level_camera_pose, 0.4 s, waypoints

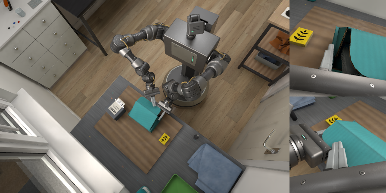R -121 1310 366, 14 53 -84, -94 -21 -28, 0. L -97 1374 279, -56 37 -74, -80 -2 60, 18. Base. Camera 1478, -14 94 31, 99 14 0
R470827341514553416406479472000 L476844320444537426420498560018 B500500500

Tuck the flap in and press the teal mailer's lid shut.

R470828341514553416406479472000 L479843323438538431426500567018
